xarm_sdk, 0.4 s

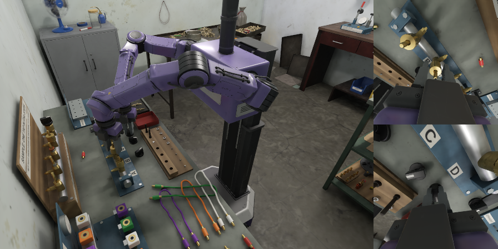R 482 -143 862, 0 0 -100, 87 -48 0, 16. L 584 29 936, 0 0 -100, 67 -74 0, 36. Base. Camera 634 740 1548, -37 -70 -61, -88 48 -1
right.set_servo_cartesian([481.8, -143.4, 861.6, -179.7, 0.0, 61.0])
right.set_gripper_position(142)
left.set_servo_cartesian([583.7, 28.8, 935.7, -180.0, -0.1, 42.3])
left.set_gripper_position(328)
base.move(0.0, 0.0, 0.0)

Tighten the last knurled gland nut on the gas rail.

right.set_gripper_position(3)
left.set_servo_cartesian([583.9, 28.7, 936.0, -180.2, 0.3, 34.4])
left.set_gripper_position(2)
